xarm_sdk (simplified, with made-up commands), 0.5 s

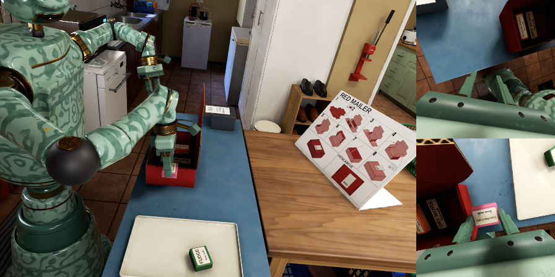R 479 -178 116, 13 -2 -99, 0 -100 2, 54. L 373 272 158, 24 -25 -94, -51 -85 10, 40. Base. Camera 522 -878 628, 8 86 -50, 99 -2 12
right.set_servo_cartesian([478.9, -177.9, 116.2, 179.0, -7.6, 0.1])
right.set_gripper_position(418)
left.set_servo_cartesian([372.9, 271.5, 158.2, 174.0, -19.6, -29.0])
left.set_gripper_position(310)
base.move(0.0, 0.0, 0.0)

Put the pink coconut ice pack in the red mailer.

right.set_servo_cartesian([504.4, -74.4, 97.5, 179.5, -8.0, 0.0])
right.set_gripper_position(341)
left.set_servo_cartesian([373.0, 271.8, 157.9, 173.9, -19.7, -29.0])
